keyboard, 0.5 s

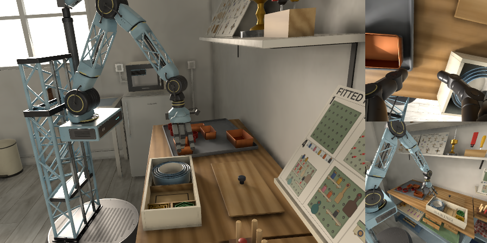R -39 492 1236, 0 100 -3, 19 -3 -98, 59, tips 0 -49 176, 30 125 157, 0 33 178, -30 123 159. Camera 604, -2 30 95, 100 6 0

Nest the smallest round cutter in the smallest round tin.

> d24 f7 w98 e3 x35 thumb 0 17 0 middle 0 -11 0
